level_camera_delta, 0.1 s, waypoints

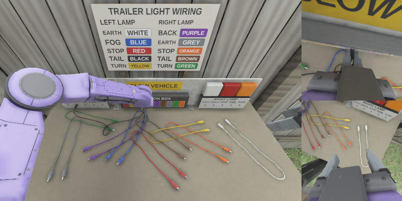R 409 340 241, -20 93 32, 84 0 53, 80. L -36 565 493, 0 87 50, 100 0 0, 11. Base. Head 0 46. Camera 626, 0 72 69, 100 0 0

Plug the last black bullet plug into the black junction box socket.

R500500501499501500500 L500500503501500500489 B500500500 E499500
